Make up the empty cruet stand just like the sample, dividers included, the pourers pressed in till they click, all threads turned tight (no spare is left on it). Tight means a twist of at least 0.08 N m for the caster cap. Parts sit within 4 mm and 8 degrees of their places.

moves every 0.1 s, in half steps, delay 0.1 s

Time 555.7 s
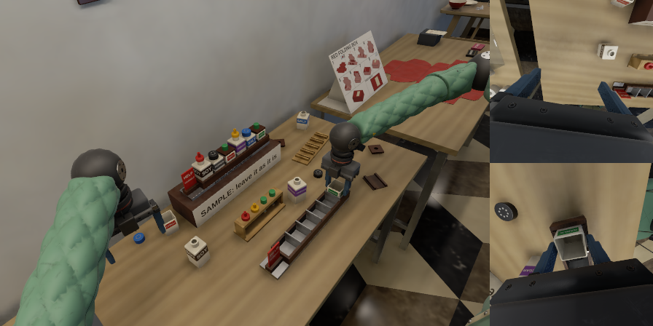C540 R560688431500600499573500431056e679610471 L425639349500600500580500560110e446601226

hold
hold
hold
R503478500e494486500
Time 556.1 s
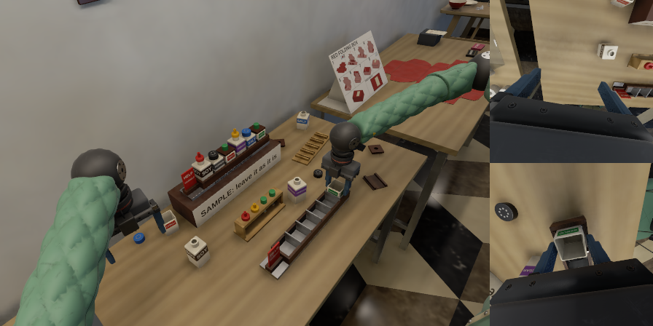C540 R560688431500600499573500431056e679610471 L425638349500600500580500560110e446601226

R504456502
R506438510501504501500
R514438528500506500513
R527440564500514500500
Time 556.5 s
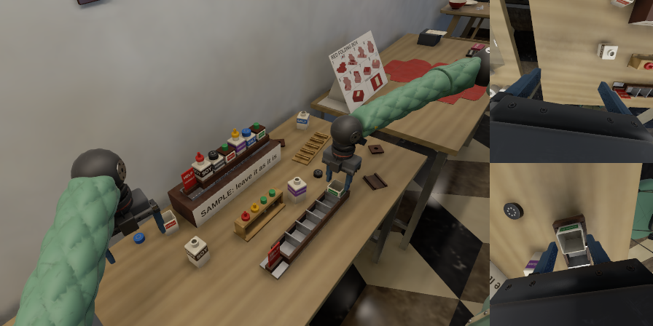C540 R561679432499600500571501430056e682604470 L425639349500600500580500560110e446601226

R538450594500520500500
R546462615500524500500e559490491
R548474618500526500500
R548482620500526500500
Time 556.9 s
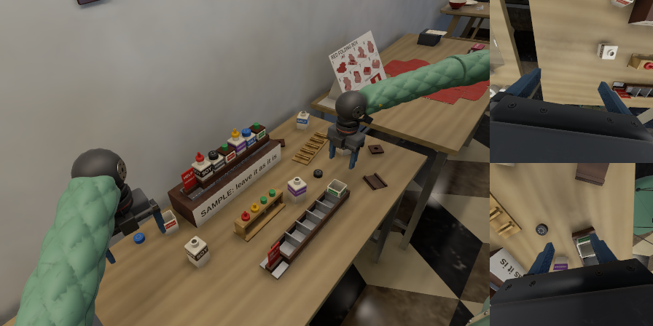C540 R569670452499600499561500420069e696602468 L425638349500600500580500560110e446601226

R547488622501526499500
R548498623501526499500e530508495
R547504619501526499500e523506496
R545510607503524500500e514512498
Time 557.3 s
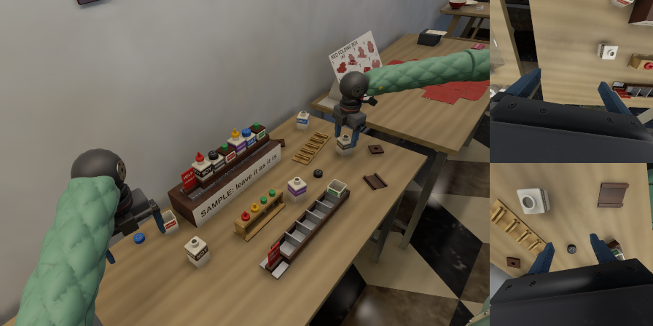C540 R578669478500600499544499410069e705604466 L425638349500600500580500560110e446601225

R540520596503520500500e506516500
R527530567500514500500
R517534541500510500500
R509530519
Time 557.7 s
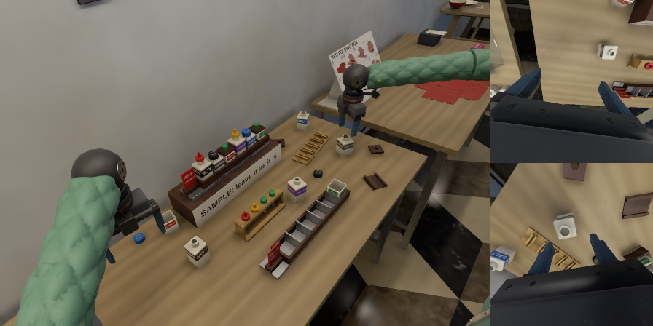C540 R585674496500600499532499405069e708607466 L425638349500600500580500560110e446601225

R504522504
R501514499
R501508499
R501504499
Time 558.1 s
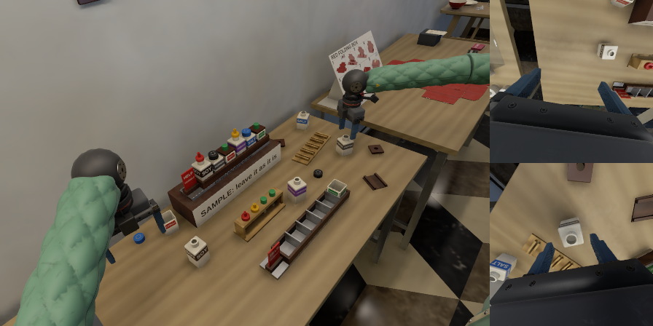C540 R585679497500600500531500405069e708608466 L425638349500600500580500560110e446601225

R501502499
hold
hold
hold
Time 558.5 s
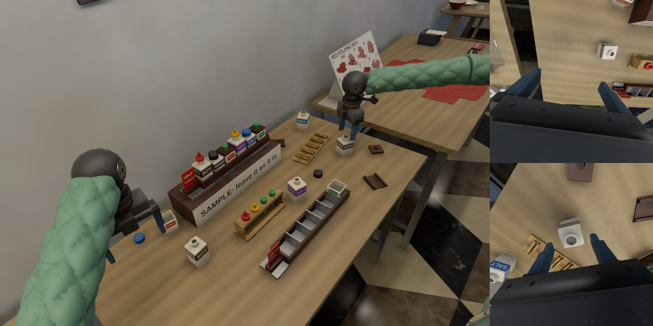C540 R585680497500600500531500405069e707608466 L425638349500600500580500560110e446601225

R503514500500498500500
R503530500500496500500
R501544499
R501546499
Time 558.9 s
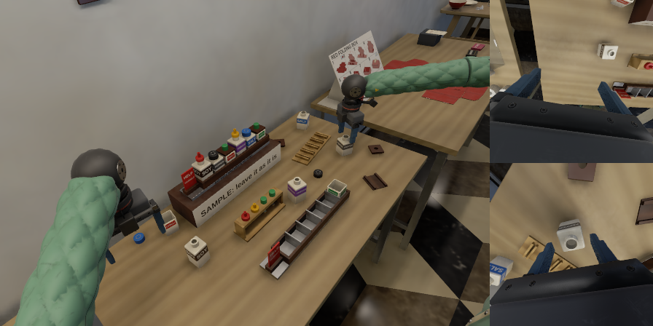C540 R585685497500600500532500405069e707611466 L425638349500600500580500560110e446601225

R501538499
R503522500500500500472
hold
R503500497e487500503
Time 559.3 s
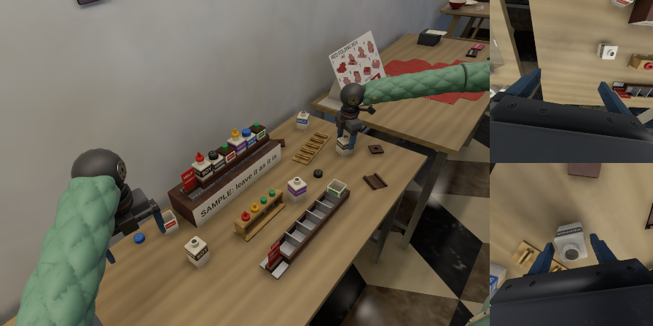C540 R585691498500600500532500405052e706613467 L425638349500600500580500560110e446601225

Re487498503
hold
hold
hold
R501480499500500500490
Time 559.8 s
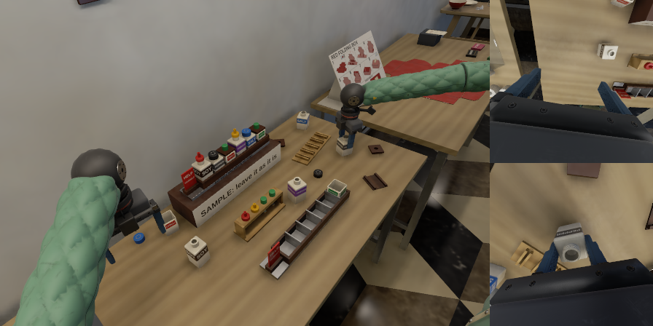C540 R585691497500600500532500405048e706612467 L425638349500600500580500560110e446601225

R499462496
R487442474501496501500
R473436449500492500500
R456438424500490500500e461476508
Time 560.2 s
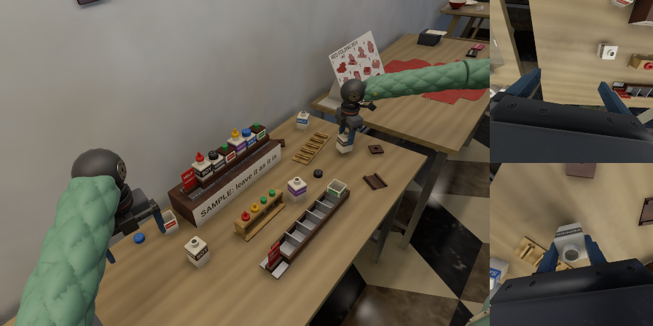C540 R583683494500600500534500406048e706609466 L425638349500600500580500560110e446601225

R444448408500488500500e447474510
R441460397500488500500e440478511
R438464394500486500500e433484512
R438470392499486501500e427488511
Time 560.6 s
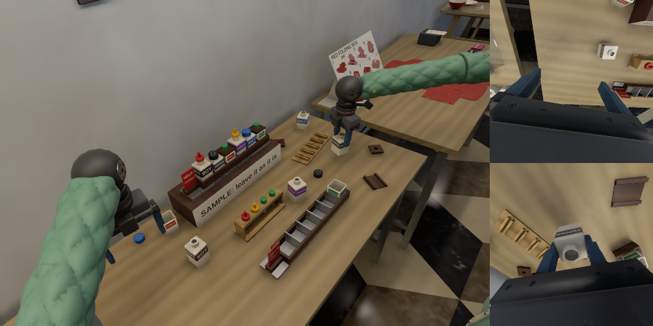C540 R571673474500600501542500409048e696603468 L425639349500600500580500560110e446601225

R440476393499486501500e423488510
R440480393499486501500e419488508
R437480390500486500500e413490508
R438482392500486500500e405492504
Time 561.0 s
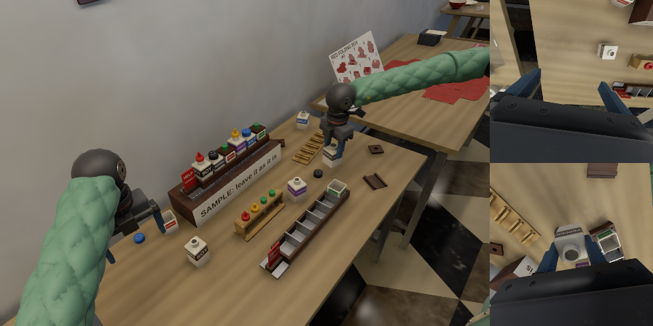C540 R558669452500600500551500414048e681600469 L425639349500600500580500560110e446601225

R440486393499486501500e405492502
R440490393499486501500e405492499
R440490393499486501500e396494494
R440492393500486500500e393498491
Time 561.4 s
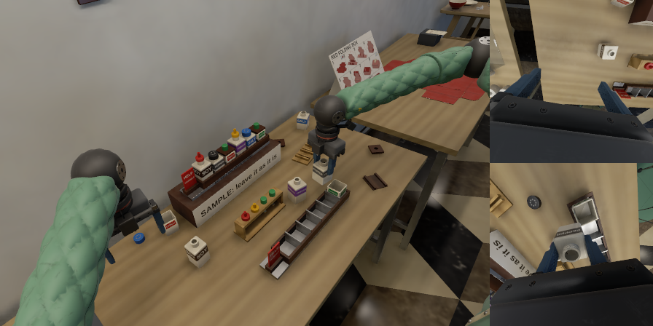C540 R545667429500600500560500420048e661597469 L425639349500600500580500560110e446601226

R440496393500486500500e392496487
R438500392499488501500
R441502397499488501500
R449508409500488500500
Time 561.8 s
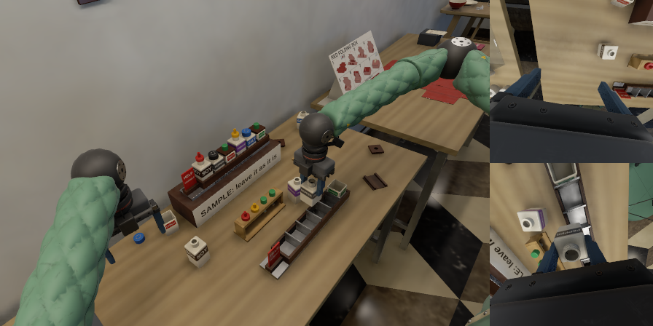C540 R531667406500600500567500426048e640596465 L425639349500600500580500560110e446601226

R456512421500488500500
R471520446
R484524466499496501500e457518488
R494524484
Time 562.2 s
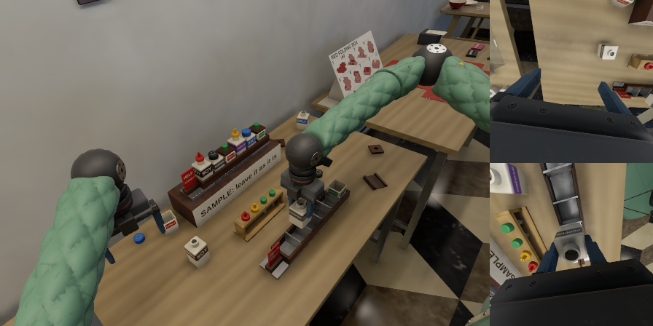C540 R523671391501600500572500430048e626598461 L425639349500600500580500560110e446601226

R500518494
R503514500
R503508500
R501504499
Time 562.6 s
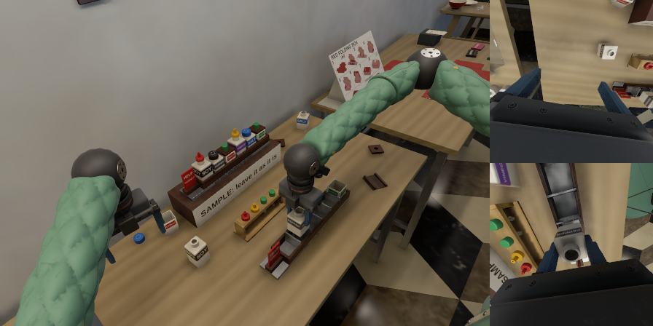C540 R522675390500600500573500431048e625600461 L425638349500600500580500560110e446601226

hold
R503498500
hold
hold
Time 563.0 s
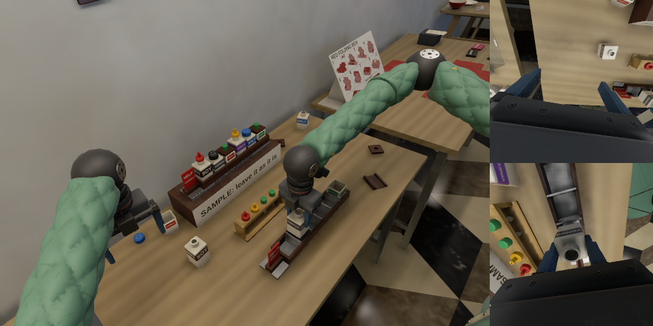C540 R522676390500600500573500431048e625600461 L425638349500600500580500560110e446601226

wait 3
R504500499
R504504499
R503506500
R501506499
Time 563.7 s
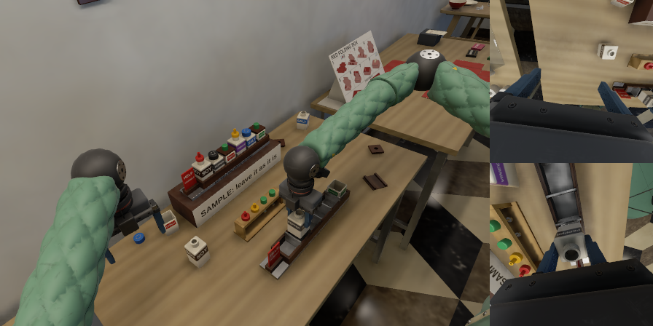C540 R522677390500600500573500431048e625601461 L425638349500600500580500560110e446601226

R501508499
R501508499
R503508500
R503508500
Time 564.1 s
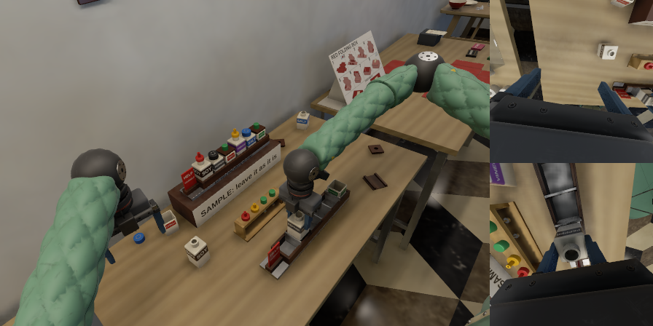C540 R522679390500600500573500431048e625602461 L425639349500600500580500560110e446601226

R503508500
R501508499
R501508499
R501508499
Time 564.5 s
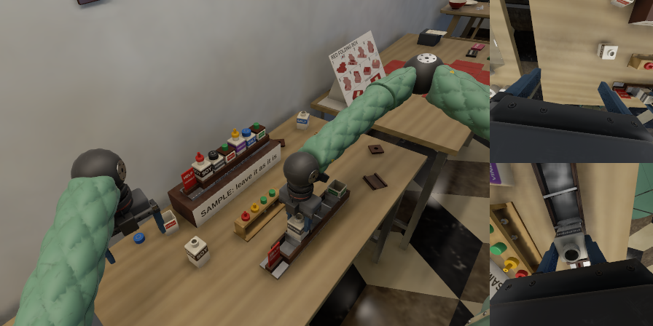C540 R522682390500600500573500431048e624604461 L425638349500600500580500560110e446601226

R503508500
R503508500
R503508500
R504508499
